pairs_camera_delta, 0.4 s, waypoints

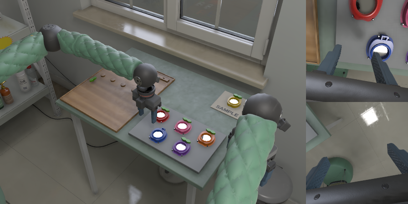R 257 177 875, 2 74 67, 57 54 -61, 110. L -22 57 1288, 3 74 67, 75 43 -50, 58. Camera 995, -2 -74 -67

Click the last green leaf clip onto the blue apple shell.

R: position x=+2 y=+1 z=+0 rotation rx=-0.3 ry=+0.5 rz=+0.7 | L: position x=-67 y=-54 z=+61 rotation rx=+0.6 ry=+16.4 rz=+15.6
